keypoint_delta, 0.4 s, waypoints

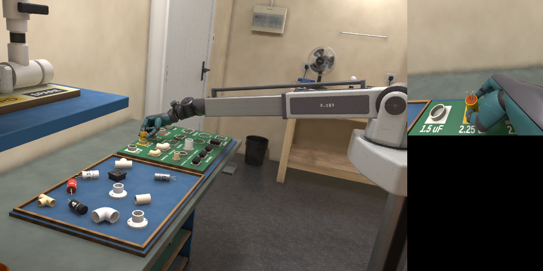R -203 469 1427, -40 71 -58, -84 -3 54, 5, tips 15 30 121, 15 68 123, 7 32 70, -8 28 64, -17 31 56. Base. Camera 1337, 3 30 95, 99 -11 0

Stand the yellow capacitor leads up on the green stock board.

R500500501506500495495500502t500495500i500505500m500500500r500500499l501500501 B500500500
